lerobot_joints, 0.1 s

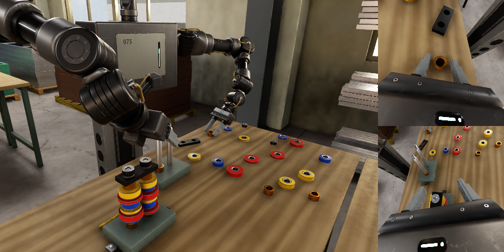R joints 115 38 -134 82 -32 67 -138, 549 -240 257, -31 68 -67, 91 41 0, 78. L joints 70 83 -121 126 -27 15 -157, 234 304 22, -8 -74 -67, -99 10 0, 50. Torso joints 757. Base. Camera 1010 -574 518, -67 64 -37, 68 73 2
{"right_j1.pos": 115.2, "right_j2.pos": 38.3, "right_j3.pos": -134.1, "right_j4.pos": 81.7, "right_j5.pos": -32.1, "right_j6.pos": 66.7, "right_j7.pos": -137.9, "right_grip.pos": 71, "left_j1.pos": 69.6, "left_j2.pos": 83.0, "left_j3.pos": -121.1, "left_j4.pos": 125.8, "left_j5.pos": -26.6, "left_j6.pos": 14.8, "left_j7.pos": -157.1, "left_grip.pos": 46, "t1.pos": 756.5, "forward.pos": 0.0, "left.pos": 0.0, "turn_left.pos": 0.0}

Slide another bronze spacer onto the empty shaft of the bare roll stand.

{"right_j1.pos": 115.2, "right_j2.pos": 38.2, "right_j3.pos": -134.1, "right_j4.pos": 81.7, "right_j5.pos": -32.1, "right_j6.pos": 66.7, "right_j7.pos": -137.9, "right_grip.pos": 71, "left_j1.pos": 69.6, "left_j2.pos": 83.0, "left_j3.pos": -121.1, "left_j4.pos": 125.9, "left_j5.pos": -26.5, "left_j6.pos": 14.6, "left_j7.pos": -157.2, "left_grip.pos": 9, "t1.pos": 756.5, "forward.pos": 0.0, "left.pos": 0.0, "turn_left.pos": 0.0}
